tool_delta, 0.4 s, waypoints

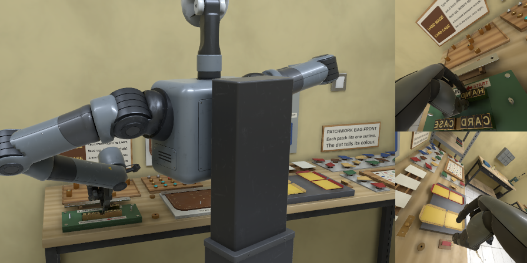R 220 355 1588, 0 100 1, 100 0 -3, 12, tips 16 26 123, 25 66 125, 6 44 75, -13 40 67. L -317 541 1332, -2 100 4, 63 4 -78, 5, tips 16 -31 123, 25 -59 125, 6 -45 64, -14 -42 57. Base. Camera 578, 0 21 98, 100 0 0

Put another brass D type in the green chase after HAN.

R500500500500500500501t500500500i500501500m500500500r500500500 L501499499499500500499t500501500i500499500r500501500 B500500500
